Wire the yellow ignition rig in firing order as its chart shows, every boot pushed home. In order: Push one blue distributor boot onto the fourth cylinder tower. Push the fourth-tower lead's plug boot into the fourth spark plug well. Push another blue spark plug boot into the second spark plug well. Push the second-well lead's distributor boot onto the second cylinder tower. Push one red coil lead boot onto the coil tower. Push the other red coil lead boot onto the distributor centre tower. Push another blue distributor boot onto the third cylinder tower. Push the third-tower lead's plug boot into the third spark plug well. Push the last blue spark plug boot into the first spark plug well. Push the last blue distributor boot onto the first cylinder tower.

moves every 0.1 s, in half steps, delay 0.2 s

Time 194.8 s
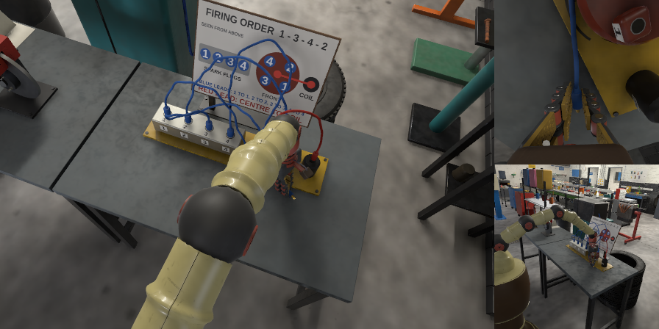C562 R543734355519598489570495571015e492606280

R483450496526516480500
R483452496530518483500
R482454494534516488500
R481452495536516492500
R482452494535516496500
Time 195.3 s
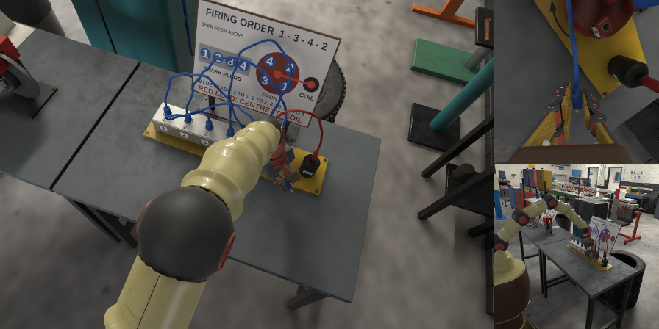C562 R539721354532595505576471558015e485592272

R483454496535514501500
R483456496536512504500
R482456494536512509500
R482456494536512513500
R482458494535512516500
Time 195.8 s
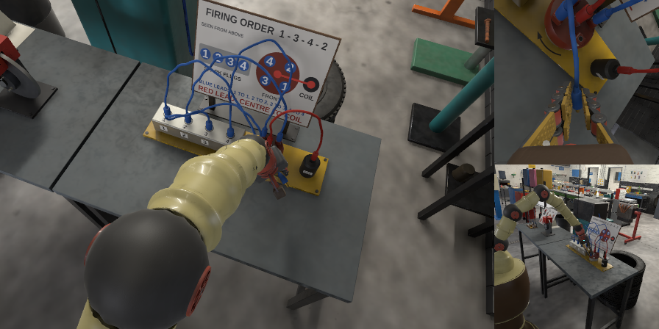C562 R534710354537588530581454535015e479578260

R483460496533512517500
R484462498534510519500
R486468502533510521500
R489480509533510521500e512498493
R493492520533510521500
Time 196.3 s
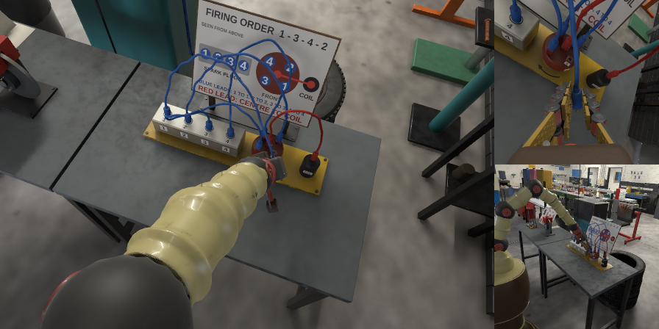C562 R529699354529579555591460510015e478570247

R495506530533508521500
R501504539534510520500
R503512540534512519500
R508516540535512516500
R509518542536512513500
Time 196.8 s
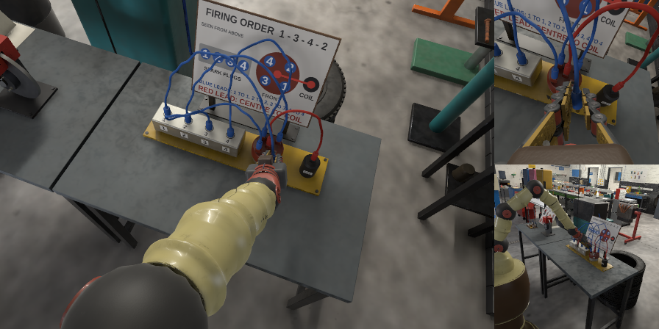C562 R528698360521566572597476493015e481573248

R511520541537514511500
R512524538536516509500
R512528534533516506500
R510528528528514504500
R508528520522512502500
